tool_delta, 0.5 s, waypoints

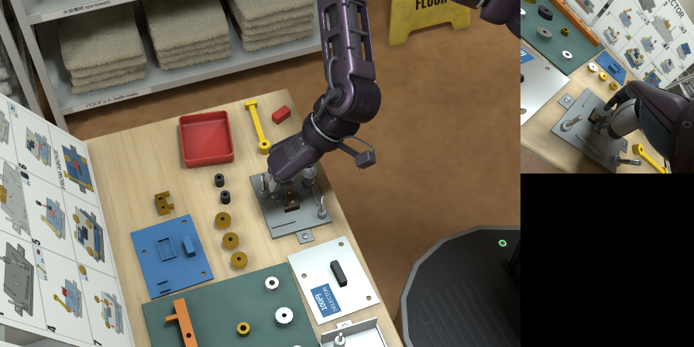R 17 1035 705, 0 100 0, -95 0 -31, 14, tips 13 20 104, 13 58 105, 5 36 62, -8 34 56, -18 33 50. Base. Camera 1923, -2 81 58, 100 3 0

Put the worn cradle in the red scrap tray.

R500499516500500500496t500504500i500496500m500500500r500500499 B500500500
